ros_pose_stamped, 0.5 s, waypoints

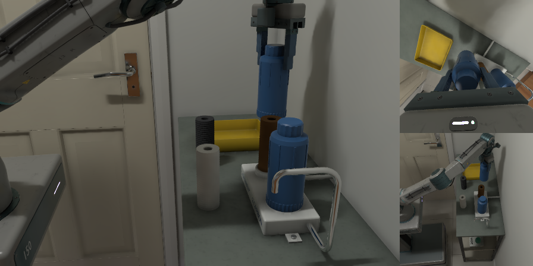R 659 190 1116, 0 -1 -100, 48 -88 1, 65. Base. Camera 393 -563 1260, 12 92 -37, 99 -13 -2
pose: {position: {x: 0.6587, y: 0.1903, z: 1.1160}, orientation: {x: 0.969, y: 0.249, z: -0.004, w: 0.005}}
gripper: {position: 0.0655}
base: {forward: 0.0000, left: 0.0000, turn_left: 0.000}

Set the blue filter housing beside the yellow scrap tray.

pose: {position: {x: 0.6664, y: 0.2148, z: 1.0058}, orientation: {x: 0.969, y: 0.247, z: -0.001, w: 0.004}}
gripper: {position: 0.0553}
base: {forward: -0.0002, left: 0.0000, turn_left: 0.000}
